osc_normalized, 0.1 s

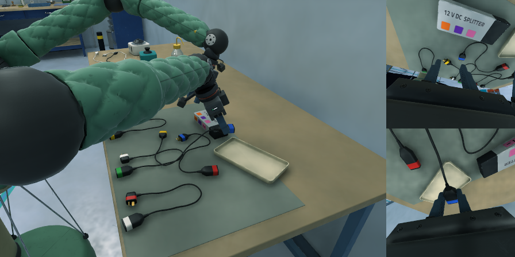R 839 -205 111, 41 -5 -91, 13 99 0, 29. L 793 -6 131, -41 -10 -91, 24 -97 0, 46. Camera 575 -846 532, 21 82 -53, 97 -25 -1

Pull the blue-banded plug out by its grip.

[0.059, -0.008, -0.088, -0.005, 0.001, -0.052, 1.00, 0.008, 0.009, 0.007, 0.000, 0.000, 0.000, 0.16]
